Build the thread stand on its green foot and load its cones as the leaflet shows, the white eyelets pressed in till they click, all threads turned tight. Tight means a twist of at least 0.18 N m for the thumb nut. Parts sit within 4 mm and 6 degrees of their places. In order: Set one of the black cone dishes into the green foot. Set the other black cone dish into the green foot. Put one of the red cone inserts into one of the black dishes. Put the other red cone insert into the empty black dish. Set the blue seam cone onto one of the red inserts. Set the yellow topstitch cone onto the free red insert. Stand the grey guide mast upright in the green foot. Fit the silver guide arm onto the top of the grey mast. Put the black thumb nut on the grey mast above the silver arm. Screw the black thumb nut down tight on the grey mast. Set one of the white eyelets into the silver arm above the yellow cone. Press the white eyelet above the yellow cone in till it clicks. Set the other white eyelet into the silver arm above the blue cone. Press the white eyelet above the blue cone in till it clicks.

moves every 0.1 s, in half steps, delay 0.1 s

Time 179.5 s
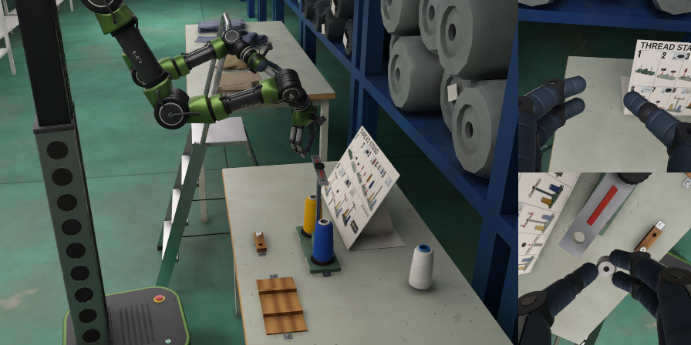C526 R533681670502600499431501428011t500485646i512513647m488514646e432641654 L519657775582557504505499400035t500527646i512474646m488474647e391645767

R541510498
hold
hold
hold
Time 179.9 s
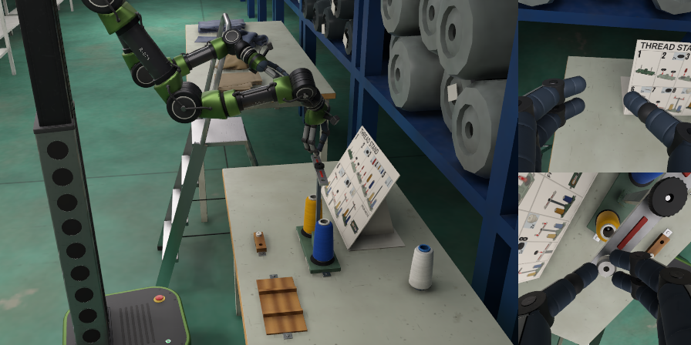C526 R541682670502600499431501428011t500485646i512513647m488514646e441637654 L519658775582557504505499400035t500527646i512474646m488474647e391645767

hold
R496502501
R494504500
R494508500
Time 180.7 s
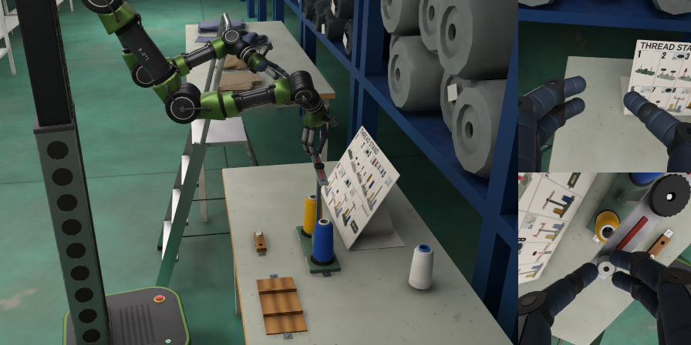C526 R540684669502600499431501428011t500485646i512513647m488514646e440637654 L519657775582557504505499400035t500527646i512474646m488474647e391645767

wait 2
R497496500i500497499m500499500
R497494500t500501500i500499500m500499500
R497488500t500499500i500501500m500501500
R497484500t500498500i500502500m500502500
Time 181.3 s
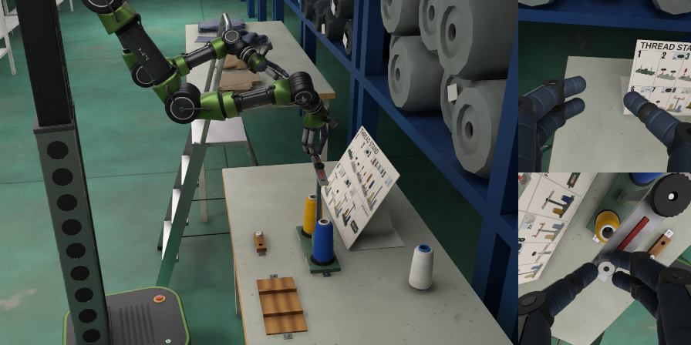C526 R540685669502600499431501428011t500485646i512513647m488514647e440637654 L519657775582557504505499400035t500527646i512474646m488474647e391645767

R497480500t500496500i500503500m500504500
R496482498t500495500i500504500m500505500
R487488488501500502500i500506500
R477496477i500504499
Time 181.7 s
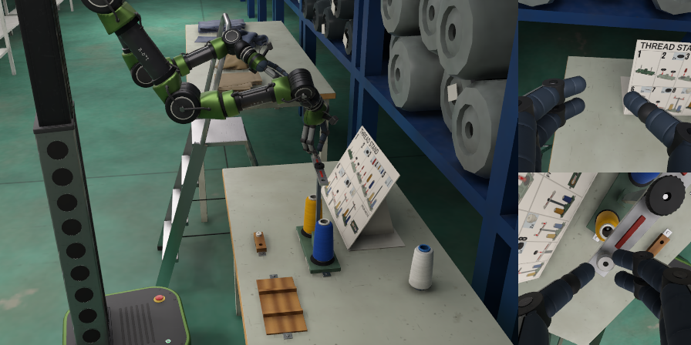C526 R540682669502600499431501428019t500481646i512516648m488517647e440637654 L519657775582557504505499400035t500527646i512474646m488474647e391645767

R475500474500500503500
R479500479m500501500
R488502486
R493506495
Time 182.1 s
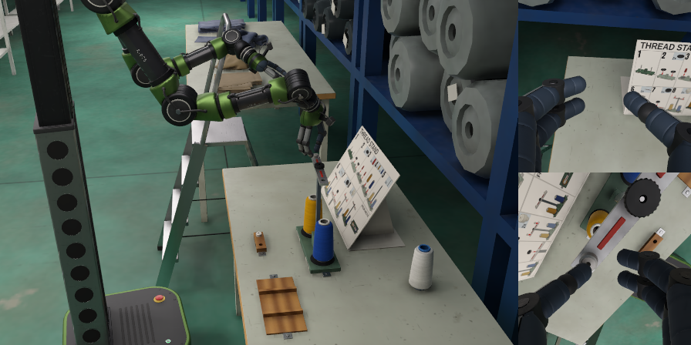C526 R536682666501600500431500428024t500479646i512520647m488520647e438638653 L519657775582557504505499400035t500527646i512474646m488474647e391645767

R497510503
R497514508
R498518507
R495524504
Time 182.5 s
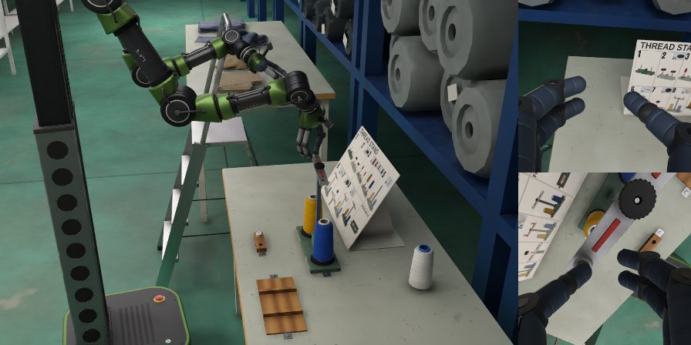C526 R536683665501600500431500428024t500479646i512520647m488520647e437639652 L519657775582557504505499400035t500527646i512474646m488474647e391645767

R496528501t500499500
R494532500500500503500
R495532497t500497501
R495532494t500497502
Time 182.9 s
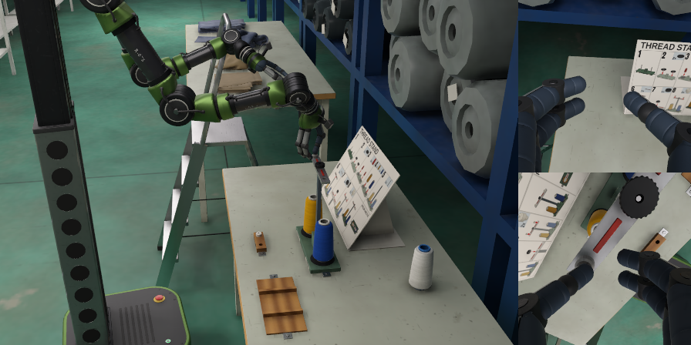C526 R536684667502600501431502427022t500481644i512520647m488520647e437639653 L518657775582557504505499400035t500527646i512474646m488474647e391645767

Rt500496503
Rt500495504
R493530492t500494504
Rt500493504
Rt500492504
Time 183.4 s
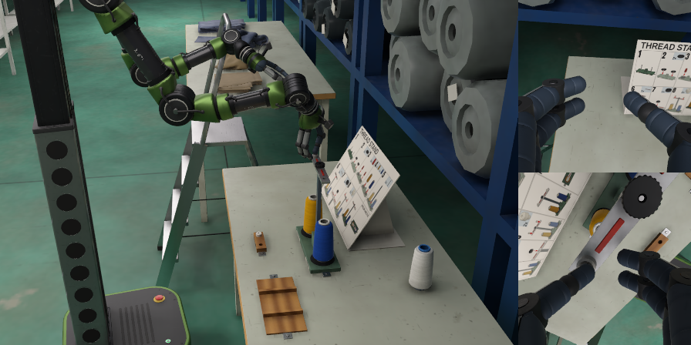C526 R536684667503600502431503427021t500482644i512520647m488520647e437639653 L518657775582557504505499400035t500527646i512474646m488474647e391645767

R493528492t500487504i500504500m500505500
R493512492t500481504i500508500m500508500
R492496494t500480504i500507500
R486490502t500480503
R476494513t500484502
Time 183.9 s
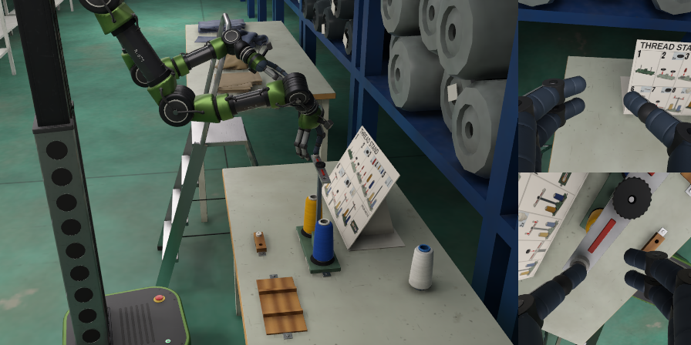C526 R536684666501600501431502428040t500470647i512527647m488527647e437639652 L519657775582557504505499400035t500527646i512474646m488474647e391645767

R454524524t500495500
R434558531t500507499
R420588530t500510498
R419602526t500509498
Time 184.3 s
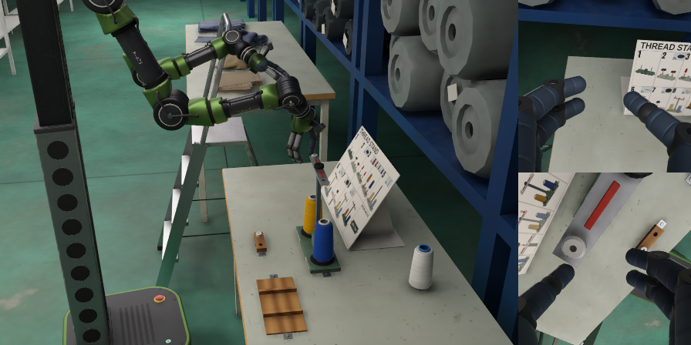C526 R528690670500600500431500428047t500464647i512528647m488528647e431642654 L519657775582557504505499400035t500527646i512474646m488474647e391645767

R422608518
R427612514
R427612505
R428612499
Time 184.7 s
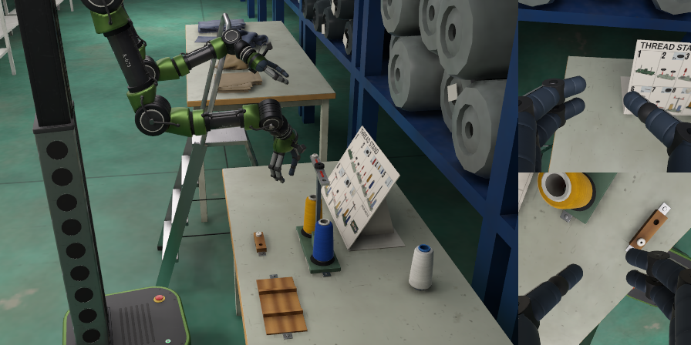C526 R515709674500600500431500428040t500470645i512528647m488528647e418646654 L519657775582557504505499400035t500527646i512474646m488474647e391645767

R427612492
R430612484
R432612474
R440612468
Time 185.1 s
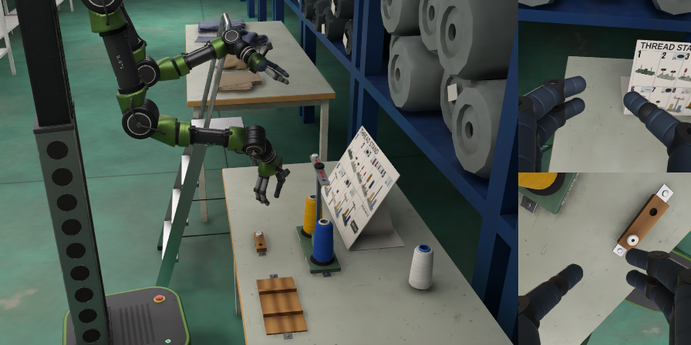C526 R502729672500600500431500428040t500471645i512528647m488528647e408648654 L519657775582557504505499400035t500527646i512474646m488474647e391645767

R451604466
R464590471
R479558479
hold
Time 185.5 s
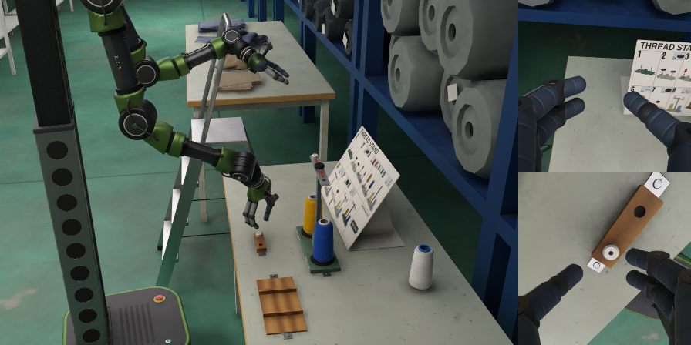C526 R494747667500600500431500428040t500471645i512528647m488528647e406649653 L519657775582557504505499400035t500527646i512474646m488474647e391645767

hold
hold
hold
R498510501t500505500i500495500m500495500
R500520500
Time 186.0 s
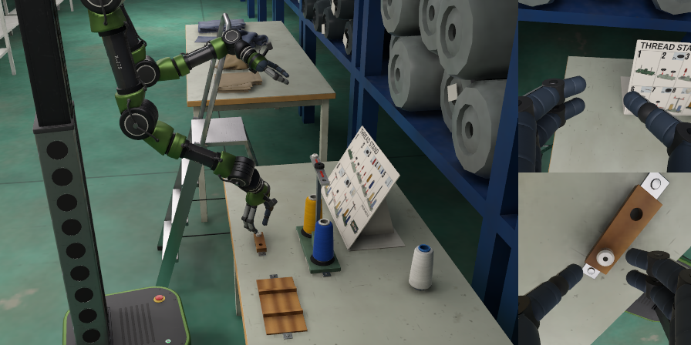C526 R494749666500600500431500428040t500471645i512528647m488528647e407649653 L519657775582557504505499400035t500527646i512474646m488474647e391645767

R500528500t500505500i500495500m500495500
R500526500t500505500i500495500m500495500
R497520500t500505500i500495500m500495500
R498510501t500505500i500495500m500495500
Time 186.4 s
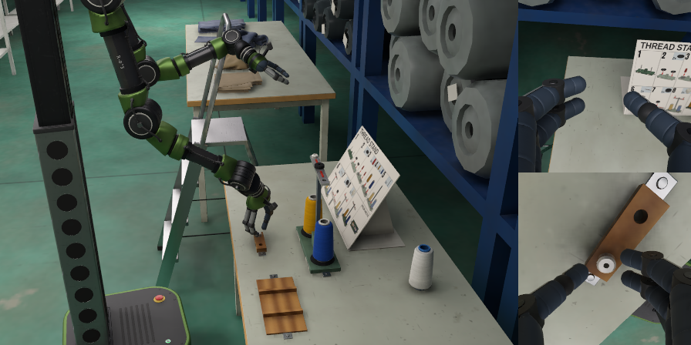C526 R494753666500600500431500428028t500477645i512522647m488522647e410648653 L519657775582557504505499400035t500527646i512474646m488474647e391645767

Rt500505500i500495500m500495500
R497502500t500505500i500495500m500495500
Rt500505500i500495500m500494500 L497498500
Rt500505500i500495500m500494500
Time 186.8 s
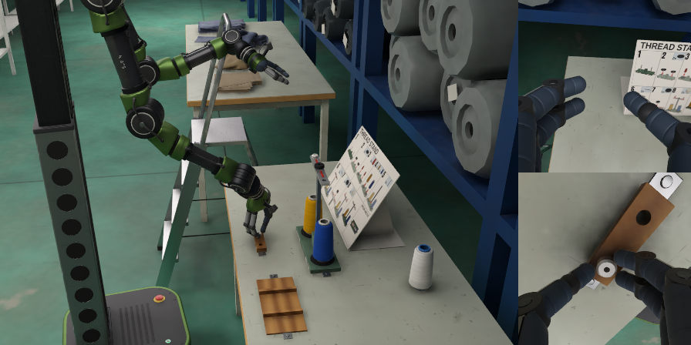C526 R494755666500600500431500428016t500483645i512516647m488516647e412648653 L519657775582557504505499400035t500527646i512474646m488474647e391645767

Rt500499500i500495500m500494500
Rt500502499i500498499m500498499
Rt500505498i500497498m500497498
R500496500i500499499
R500476500t500506498i500497499m500497499
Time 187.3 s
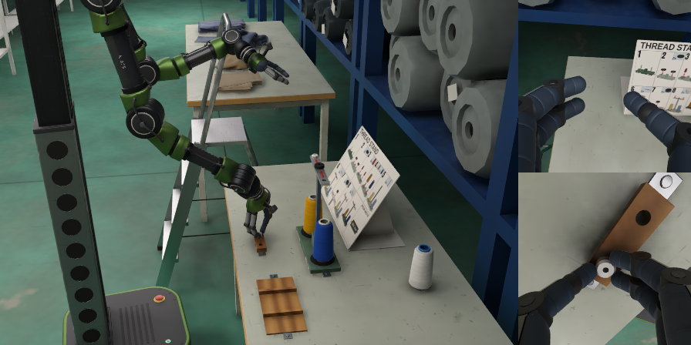C526 R494755666500600500431500428012t500484645i512514647m488513647e412648653 L519657775582557504505499400035t500527646i512474646m488474647e391645767

R500450497
R506420489i500496499
R516398478500504500500
R526386466500506500500
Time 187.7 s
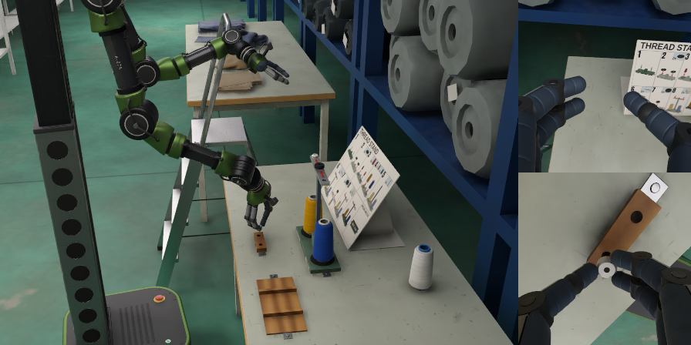C526 R495746665500600500431500428011t500485645i512514647m488513647e407649652 L519657775582557504505499400035t500527646i512474646m488474647e391645767

R533384458500506500500
R543386452500506500500
R549392449498508501500
R553394448498508501500
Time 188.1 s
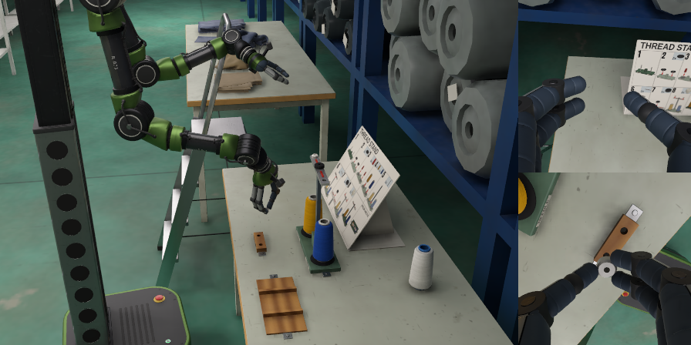C526 R501725658501600500428501430011t500485645i512514647m488513647e404649652 L519657775582557504505499400035t500527646i512474646m488474647e391645767

R556396448499508498500
R559398446499506498500
R562400446500506500500
R566402448498506501500
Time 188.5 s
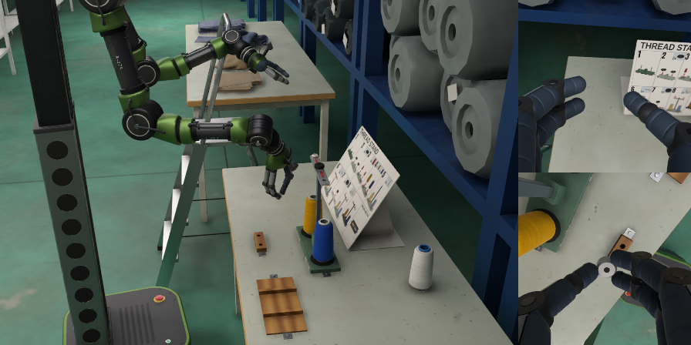C526 R511707648501600500425501434011t500485645i512514647m488513647e411648650 L519657775582557504505499400035t500527646i512474646m488474647e391645767

R570404447498508501500
R574406448500508500500
R578410450500508500500
R583416452499506498500
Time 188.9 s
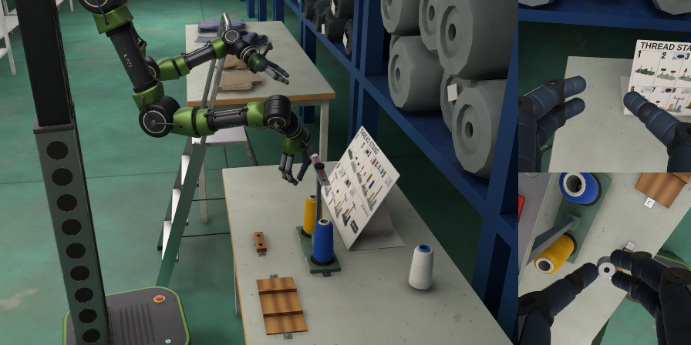C526 R524691639500600500422500437011t500485645i512514647m488513647e424644646 L519657775582557504505499400035t500527646i512474646m488474647e391645767

R587430453499506498500
R576464463
R557498474500504500500
R531514486
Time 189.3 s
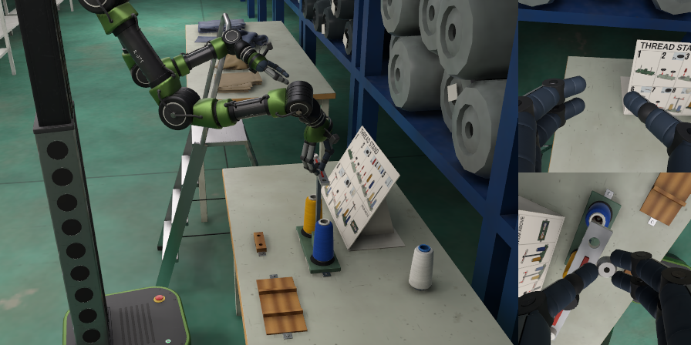C526 R539681631501600499420500440011t500485645i512514647m488513647e440637641 L519657775582557504505499400035t500527646i512474646m488474647e391645767

R512508495
hold
hold
hold
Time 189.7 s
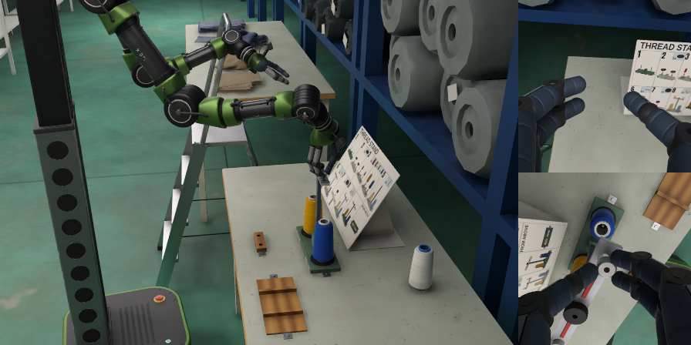C526 R542683629500600499420500441011t500485645i512514647m488513647e443634640 L519657775582557504505500400035t500527646i512474646m488474647e391645767

hold
R501500502498498501500
R504502502498498504500
hold
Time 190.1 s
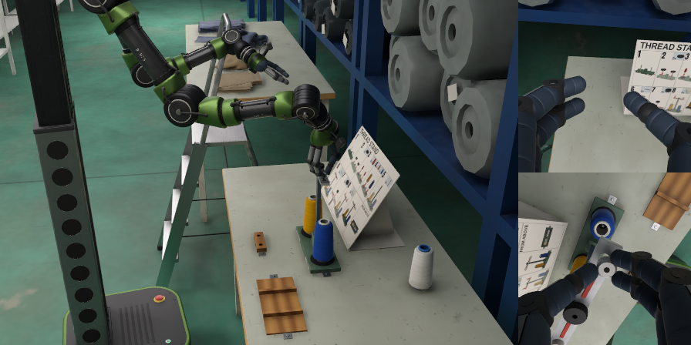C526 R542683629500600499420499440011t500485645i512514647m488513647e444634640 L519657775582557504505499400035t500527646i512474646m488474647e391645767

R501500502
R498504501498500501500
R498508501
R498510501
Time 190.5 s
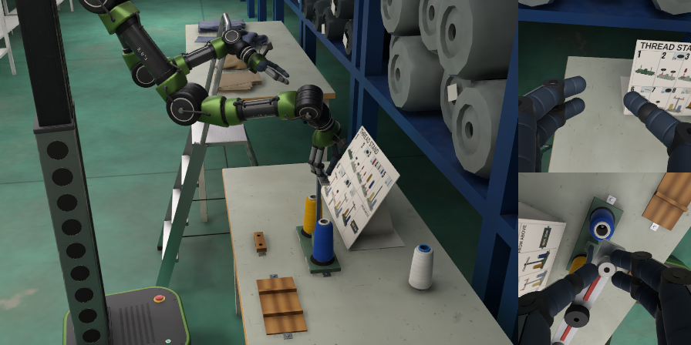C526 R543684629498600498420498440011t500485645i512514647m488513647e445633640 L519657775582557504505500400035t500527646i512474646m488474647e391645767

R497510503
R496506501
hold
hold
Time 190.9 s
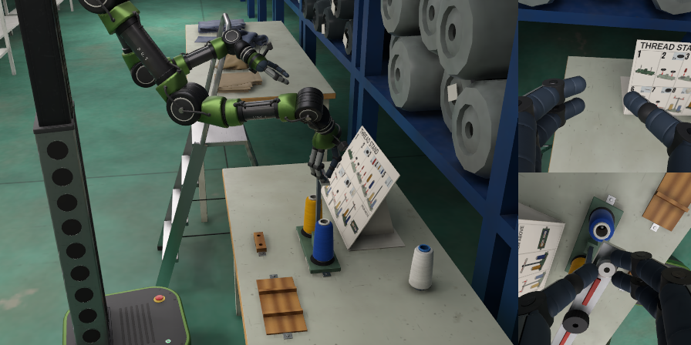C526 R543685630498600498420497440011t500485645i512514647m488513647e445633640 L519657775582557504505499400035t500527646i512474646m488474647e391645767

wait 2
R498496501t500503499
R498494501t500501500i500499500m500499500
R498486501t500499500i500501500m500501500
R498480501t500498500i500502500m500502500
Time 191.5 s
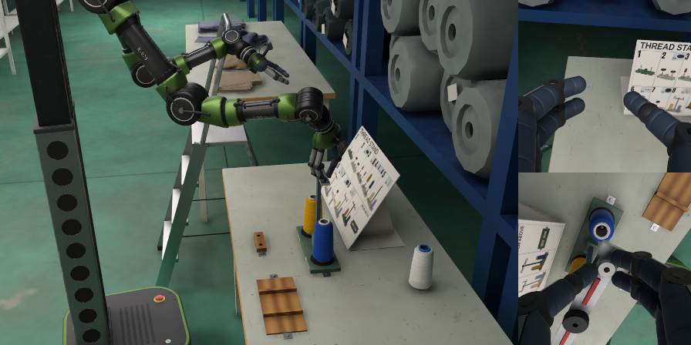C526 R543685630498600498420497440012t500485645i512514647m488514647e445633640 L519657775582557504505499400035t500527646i512474646m488474647e391645767

R497476500t500497500i500504500m500504500
R494478500t500496500i500505500m500505500
R484486490502500499500t500496500m500505500
R472494480503500497500
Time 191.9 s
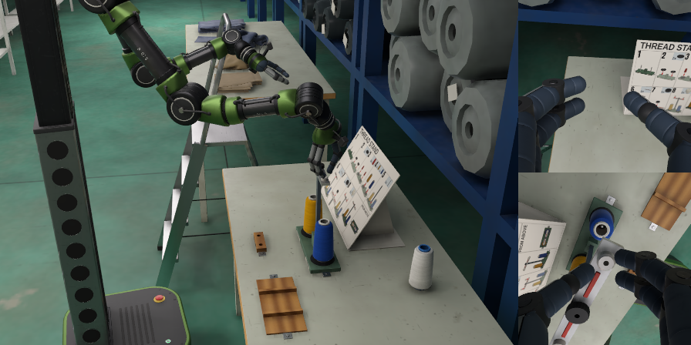C526 R543681629498600498420497440020t500481645i512519647m488518647e445633640 L519657775582557504505499400035t500527646i512474646m488474647e391645767

R467498478503500497500
R473498481502500496500
R484502490
R493506495
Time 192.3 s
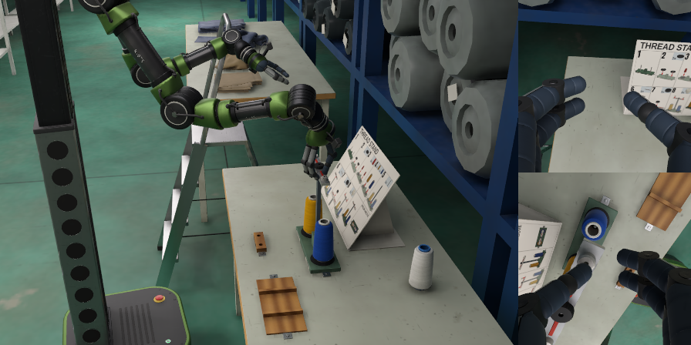C526 R538681626500600500420500440024t500479645i512520647m488520647e441635639 L519657775582557504505500400035t500527646i512474646m488474647e391645767

R497510497
R499514496
R498518494
R496522495
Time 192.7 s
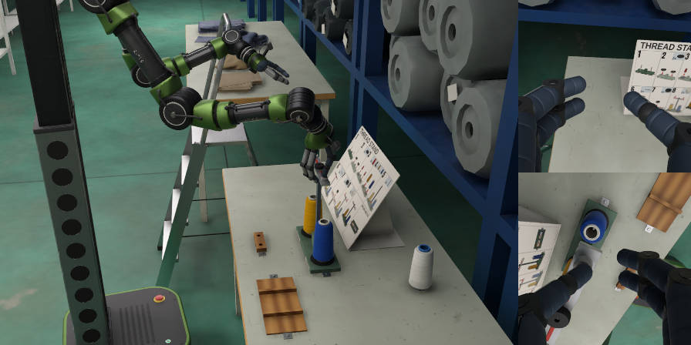C526 R538683625501600499420500440023t500480645i512520647m488520647e441636639 L519657775582557504505499400035t500527646i512474646m488474647e391645767

R496526498t500498501
R494528500t500496502
R496528501
R494530500t500494503
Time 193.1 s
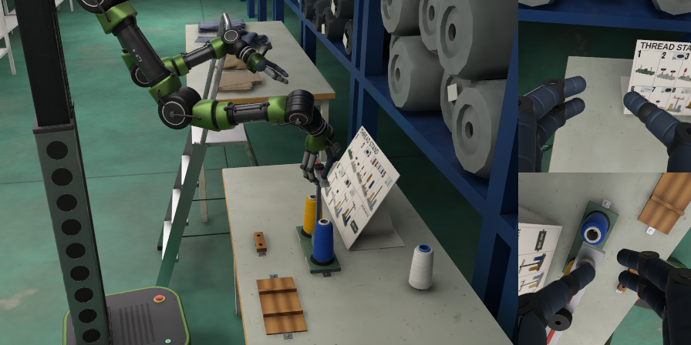C526 R538684624502600500420502440020t500483644i512520647m488520647e441636638 L518657775582557504505499400035t500527646i512474646m488474647e391645767

R494530500t500493503
Rt500492504
Rt500491504
Rt500490504
Rt500489505
R493526498t500484504i500504499m500503499
R492510499t500478504i500508499m500508499
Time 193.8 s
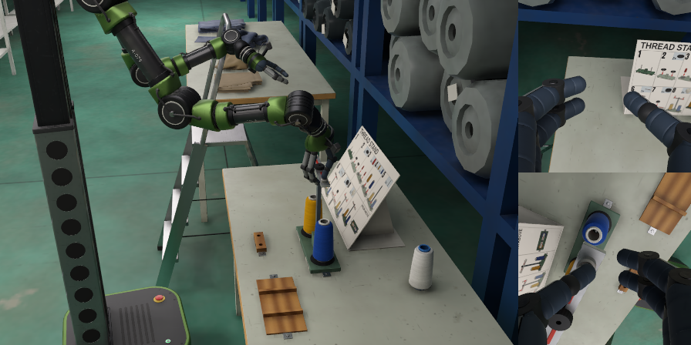C526 R539684624503600500420503440020t500483644i512520647m488520647e441636638 L518657775582557504505499400035t500527646i512474646m488474647e391645767

R493492501t500476504i500507500m500507500
R490484501t500478503
R484482503
R457478506t500496500
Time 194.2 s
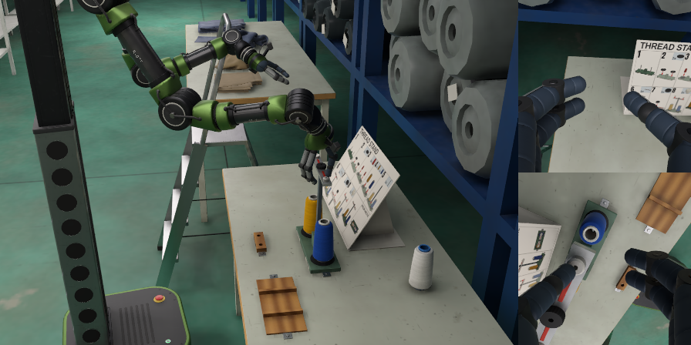C526 R538683624501600500420501440050t500460648i512527647m488527647e440636638 L519658775582557504505500400035t500527646i512474646m488474647e391645767

R427470511t500510499
R405446516t500513498
R404424521
R409420521t500505499
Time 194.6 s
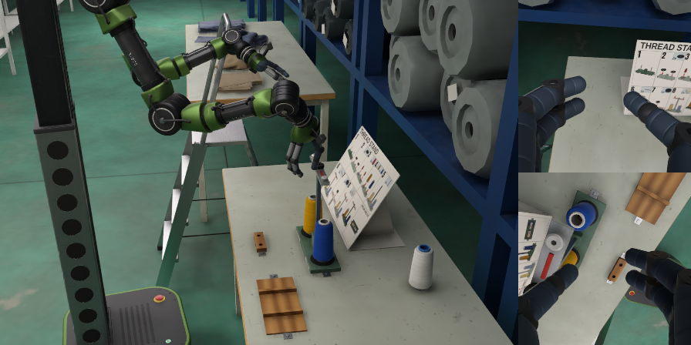C526 R526676626501600499420501440043t500468646i512527647m488527647e432640640 L519657775582557504505499400035t500527646i512474646m488474647e391645767

R421434519
R447460512
hold
R491494502
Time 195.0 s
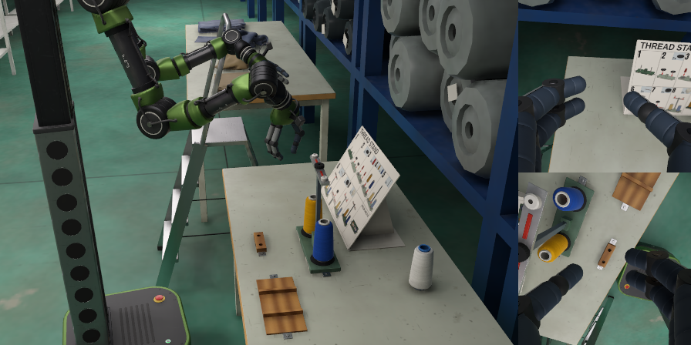C526 R514666629501600499420500440040t500470646i512527647m488527647e423644643 L519657775582557504505499400035t500527646i512474646m488474647e391645767

hold
hold
R497498500
hold
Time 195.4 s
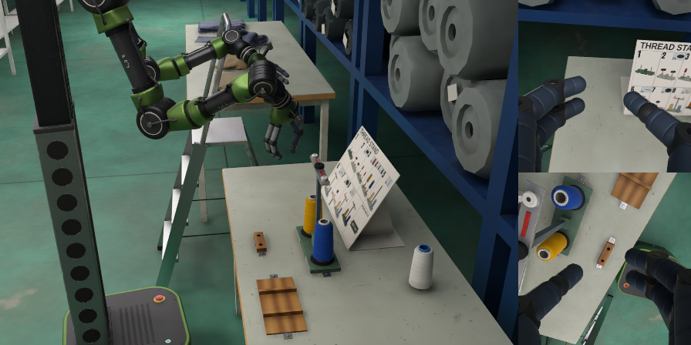C526 R513666629501600499420500440040t500471646i512527647m488527647e423644643 L519657775582557504505499400035t500527646i512474646m488474647e391645767

hold
hold
hold
hold
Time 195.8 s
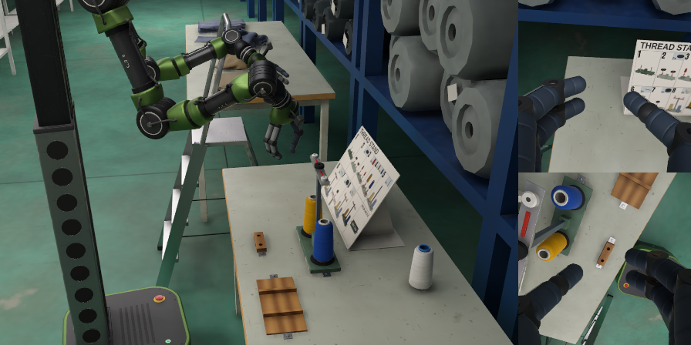C526 R513666629500600499420500440040t500471646i512527647m488527647e423644643 L519657775582557504505499400035t500527646i512474646m488474647e391645767

hold
hold
hold
hold
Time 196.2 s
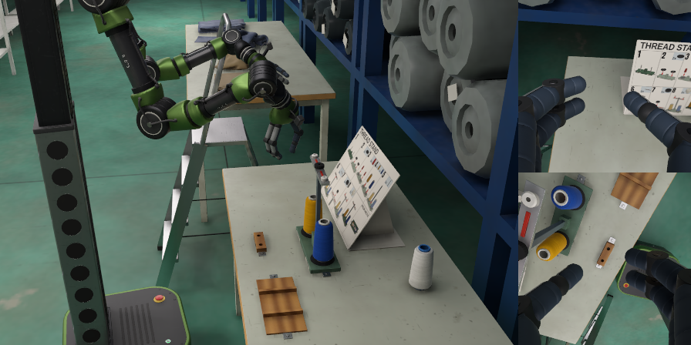C526 R513666629500600499420500440040t500471646i512527647m488527647e423644643 L519657775582557504505499400035t500527646i512474646m488474647e391645767

done
